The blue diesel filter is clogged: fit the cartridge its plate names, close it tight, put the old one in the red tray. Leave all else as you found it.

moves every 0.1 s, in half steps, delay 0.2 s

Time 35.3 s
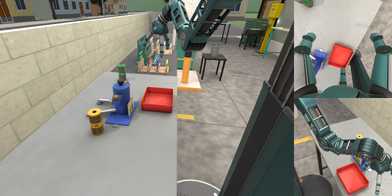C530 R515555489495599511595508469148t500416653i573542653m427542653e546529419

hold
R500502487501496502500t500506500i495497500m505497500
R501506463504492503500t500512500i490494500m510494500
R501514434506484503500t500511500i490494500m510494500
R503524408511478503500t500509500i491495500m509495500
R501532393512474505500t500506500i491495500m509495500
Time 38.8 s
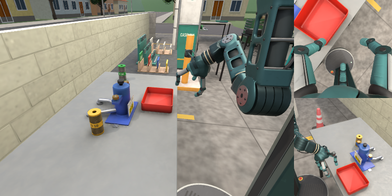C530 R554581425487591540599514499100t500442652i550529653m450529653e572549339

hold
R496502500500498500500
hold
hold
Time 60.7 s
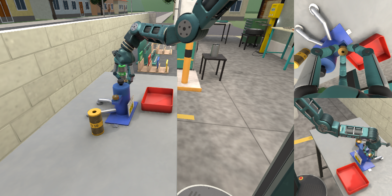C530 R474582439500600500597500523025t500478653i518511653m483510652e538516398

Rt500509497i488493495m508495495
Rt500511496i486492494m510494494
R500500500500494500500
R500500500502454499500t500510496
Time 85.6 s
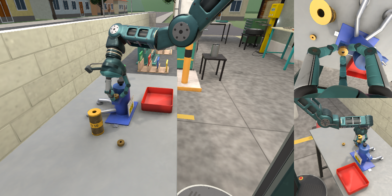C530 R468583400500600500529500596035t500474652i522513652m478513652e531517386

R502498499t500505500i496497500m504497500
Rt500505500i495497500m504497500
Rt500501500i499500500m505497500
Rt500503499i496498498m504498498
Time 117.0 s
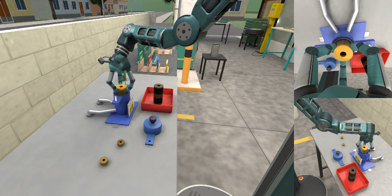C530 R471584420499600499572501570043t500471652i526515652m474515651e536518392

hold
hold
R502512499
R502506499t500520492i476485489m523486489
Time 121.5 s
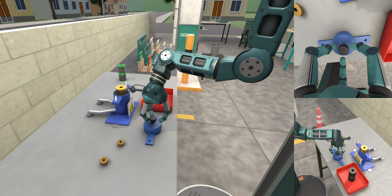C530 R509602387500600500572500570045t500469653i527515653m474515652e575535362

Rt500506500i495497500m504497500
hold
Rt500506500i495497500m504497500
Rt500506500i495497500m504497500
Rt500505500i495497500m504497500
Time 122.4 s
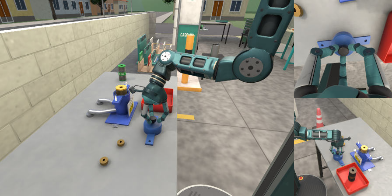C530 R509602387500600500572500570029t500479653i521512654m481511653e575535362

Rm505497500
Rt500507498i493496498m506497497
Rt500515494i484490492m514492491
Rt500518492i479488489m518489488
Rt500516492
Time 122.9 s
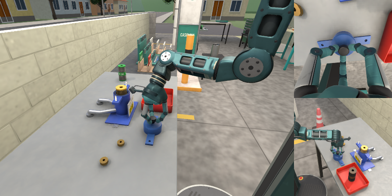C530 R509602386500600500572500570025t500479653i521512653m485508653e575535362

R500488500
R500468500t500516492i480488489m518489488
R492438507t500517492i478487488m520489487
R483412514t500519490i476486486m522487485
R470394525t500521489i474484484m524486483
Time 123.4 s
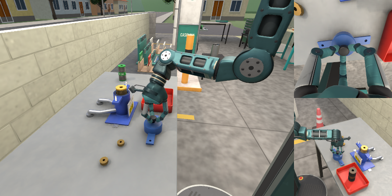C530 R509600386500600500572500570023t500481652i521512652m486508652e576535361

R460394535i474484484
R448404546i474484484
R439414556i474484484
R433426561
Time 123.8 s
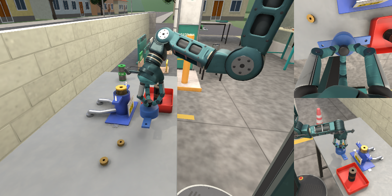C530 R503581391500600500572500570022t500481652i520512652m486508652e569535366

R428434564500498500500
R424444566
R422454569
R425472568
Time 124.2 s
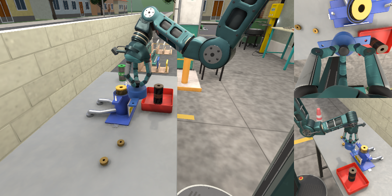C530 R490567403500600500572500570022t500481652i520512652m486508652e553530378

R433492561
R451510544
R476520522
R494520506i474484484
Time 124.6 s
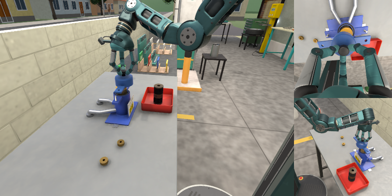C530 R475562417501600499571500570022t500481652i520512652m486508652e538520390

R502510499i474484484
Ri474483484
Ri474483484
Ri474483484
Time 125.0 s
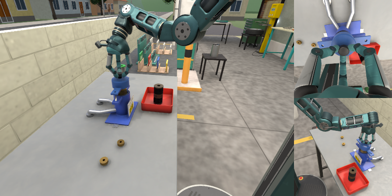C530 R471566420500600499571500570022t500481652i520512652m486508652e535517392

Ri474483484
Ri474483484
R503496496i474483484
R504500495501502502500i474483484
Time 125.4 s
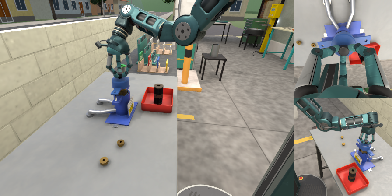C530 R471566420500600500571500570022t500481652i520512652m486508652e536517392

R506504494502502504500i474483483
R505504497i474483483
R505506497499500503500i474483483
R502506499i474483483
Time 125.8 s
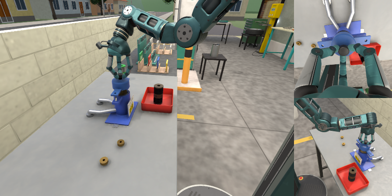C530 R472567419499600500572501570022t500481652i520512652m486508652e537518391

R502506499i474483483
Ri474483483m524487484
Ri474483483
Ri474483483
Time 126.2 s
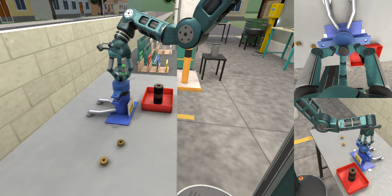C530 R472569419498600500572502570022t500481652i520512652m486508652e538519391

Ri474483483
Ri474483483
Ri474482483
R502504499i474482483
R502516499i474482483
R502522499i475482483
R500522500t500516492i480486488m518490488
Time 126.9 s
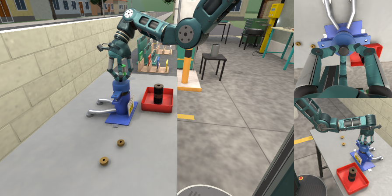C530 R472570419498600500572502570022t500481652i520512652m486508652e538519391

R502512499t500506498i493495497m507496497
R502502499t500499500i501500500m499500500
Rt500499500
Rt500498500i501501500m498501500
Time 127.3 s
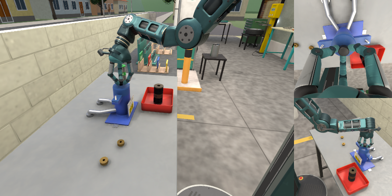C530 R472574419498600500572502570023t500480652i521512652m486508652e538519391

Rt500498500i501501500
Rt500495500i505503500m494504500
Rt500492500i508505500m489506500
Ri506503500
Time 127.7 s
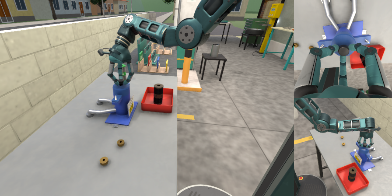C530 R472574419498600500572502570028t500477653i523513653m484509652e538519391

Ri502501500
Ri498499500
hold
hold
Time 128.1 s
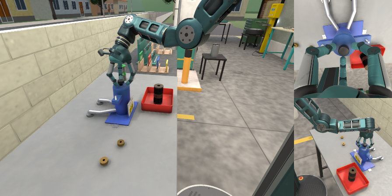C530 R472574419498600500572502570046t500470653i529517653m474515652e538520391

hold
R500480500501500502500
R500462496503500505500
R499458473508496514500
R499468444512492523500
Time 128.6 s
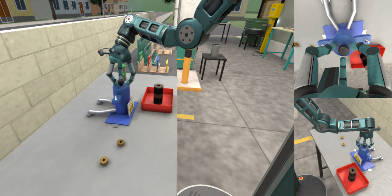C530 R472573419497600500572502570045t500470653i527516653m473515652e538520391

R498492417514488531500
R497516402514488534500
R498538394511488533500
R496548395506486528500
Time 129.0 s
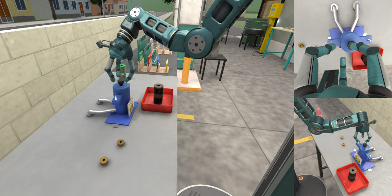C530 R471567409482598507568507573045t500470653i527516653m473515652e546527382

R495554398501486522500
R493556399499486514500
R493560399495484503500
R492560400494484494500
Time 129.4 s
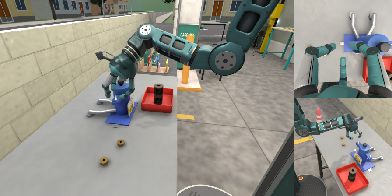C530 R470576388462592510558515580045t500470653i527515653m473515652e561533368

R491562403493486483500
R492562405494486476500
R490560410495486469500
R490558414497486465500
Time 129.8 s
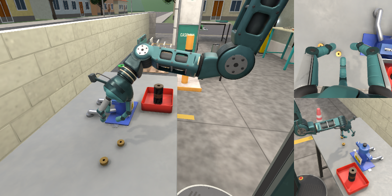C530 R468588367465594503550516585045t500470653i527515653m473515652e561534364

R490550426499490464500
R492544439501492468500
R493532458502494478500
R498522476501496486500
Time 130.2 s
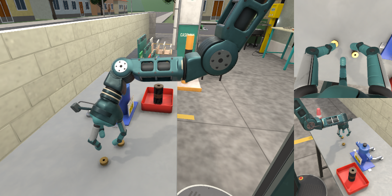C530 R467601349488599499545506589045t500470653i527515653m473515652e546529362

R501510490
R503504496499498498500
hold
R500500500500500500500
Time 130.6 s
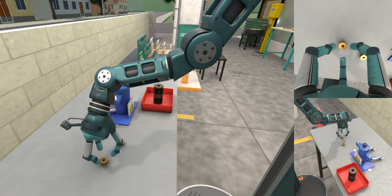C530 R467606343500600500543500590045t500470653i527515653m473515652e536525360

hold
hold
R498518501
R498534501
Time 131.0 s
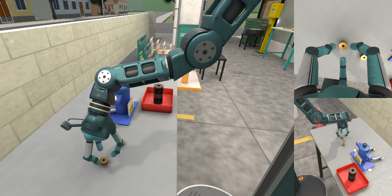C530 R467606343500600500543500590045t500470653i527515653m473515652e536525360

R500540500
R500532500
R500520500
R500506500
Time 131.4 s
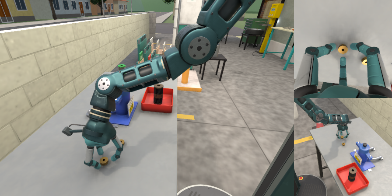C530 R466612343500600500543500590045t500470653i527515653m473515652e532523360

hold
Rt500504500i497498500m502499500
Rt500506500i495497500m504498500
Rt500506500
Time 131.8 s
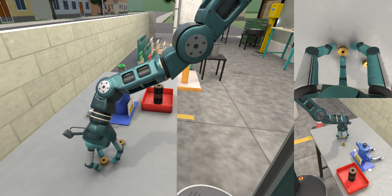C530 R466614343500600500543500590045t500470653i527515653m473515652e530521360

Rt500506500i495497500m504498500
Rt500506500i495497500m504498500
Rt500506500i495497500m504498500
Rt500506500i495497500m504498500
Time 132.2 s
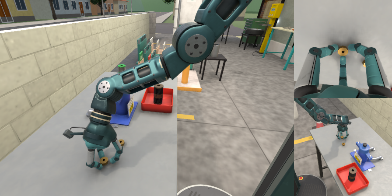C530 R466614343500600500543500590032t500477653i521512653m478513652e530521360

Rt500501499i499500499m504498500
Rt500500499m504498500
Rm504498500
Rt500504499i495497499m503499499
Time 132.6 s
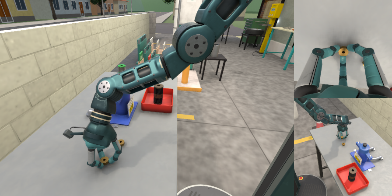C530 R467614343500600500543500590025t500481653i519511653m482511652e530521360

Rt500509497i489494496m508496496
R500498500t500511496i486492494m510494494
R499480503500498500500
R500458509500496500500
